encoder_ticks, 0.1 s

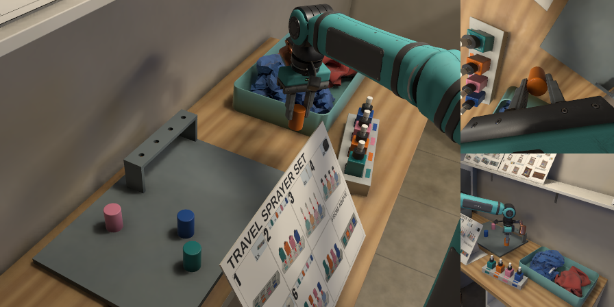R joints 28 -2 103 0 79 3, 566 -264 170, 0 1 -100, 52 86 1, 34. Base. Camera 78 595 824, 48 -61 -63, -75 -65 5
2363,2021,3224,2052,2945,2085,34,0,0,2048

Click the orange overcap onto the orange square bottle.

2448,2002,3239,2047,2950,2007,28,0,0,2048
